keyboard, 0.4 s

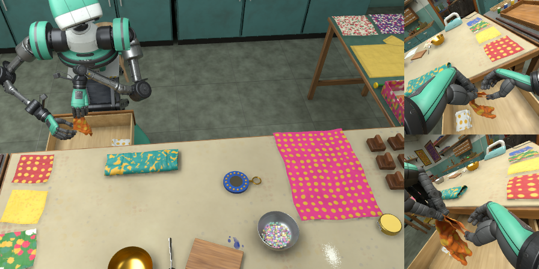R -618 1381 1249, 85 50 17, 19 0 -98, 22, tips 15 28 125, 21 65 125, 4 66 125, -12 67 122, -28 69 109. L -591 1300 1269, -21 98 -3, -18 0 98, 0, tips 15 -40 125, 22 -50 126, 3 -50 126, -13 -47 122, -28 -49 110. Base. Camera 2270, 1 75 66, 100 -1 0

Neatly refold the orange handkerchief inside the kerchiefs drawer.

R> x14 thumb 0 9 0 index 0 -7 0 middle 0 -7 1 ring 0 -7 0 little 0 -7 0
